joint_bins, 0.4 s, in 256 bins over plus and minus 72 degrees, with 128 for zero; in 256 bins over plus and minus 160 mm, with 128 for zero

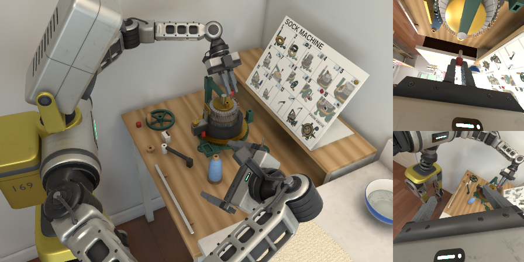R joints 109 69 -88 90 -20 99 -107, 356 -239 469, -34 81 -48, 66 57 49, 110. L joints 92 50 -93 66 133 -71 109, 565 229 285, 12 -69 -72, 99 17 0, 14. Torso joints 478. Base. Camera 170 -702 1061, 20 69 -69, 96 -28 0

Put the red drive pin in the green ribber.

128 128 128 128 128 128 128 255 124 131 128 131 128 130 125 0 128 128 128 128
